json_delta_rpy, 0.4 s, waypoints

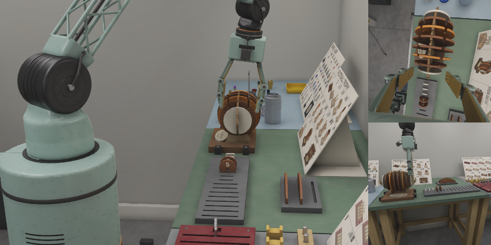R 622 -439 163, 1 13 -99, -2 -99 -13, 112. Base. Camera -1321 -517 700, 95 13 -29, 13 -99 -3

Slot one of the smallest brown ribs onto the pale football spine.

{"arm": {"position": {"x": -30.6, "y": 0.4, "z": 56.8}, "rotation": {"roll": 0.3, "pitch": 0.3, "yaw": 0.0}}}
